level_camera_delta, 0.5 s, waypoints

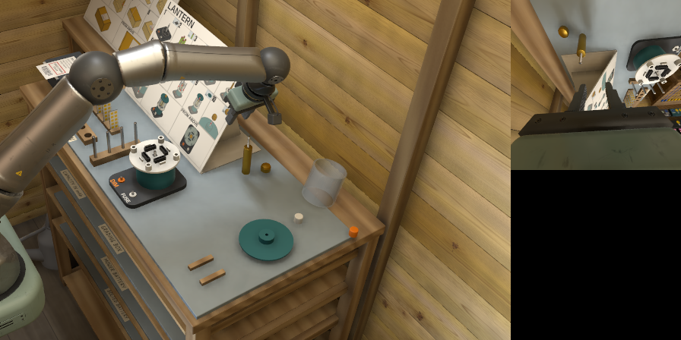R 33 908 1217, -27 89 37, -81 -1 -58, 35. Camera 1100, 5 66 75, 100 -8 0

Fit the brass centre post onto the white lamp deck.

R531534508508500505500
